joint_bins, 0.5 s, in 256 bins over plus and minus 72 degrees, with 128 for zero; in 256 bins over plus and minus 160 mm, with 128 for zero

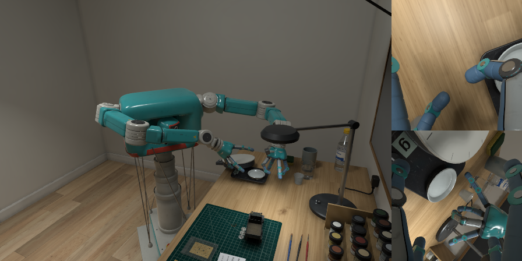R joints 97 2 -85 73 72 -26 47, 411 291 112, 15 79 -59, 48 46 74, 126, tips 0 -72 123, 72 0 123, 0 72 123, -72 0 123. L joints 46 74 -39 92 -89 73 -88, 519 399 58, 22 -28 -94, -39 -90 18, 29, tips 0 21 111, 94 0 111, 0 -21 111, -95 0 109. Torso joints 330. Camera 1367 -229 666, -89 28 -35, 32 95 -5

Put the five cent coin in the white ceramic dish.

128 135 129 138 123 126 134 255 128 128 128 128 128 128 128 128 128 128 128 128 132 127 128 128 127 131 129 58 128 128 128 128 128 128 128 128 128 127 128 127 128
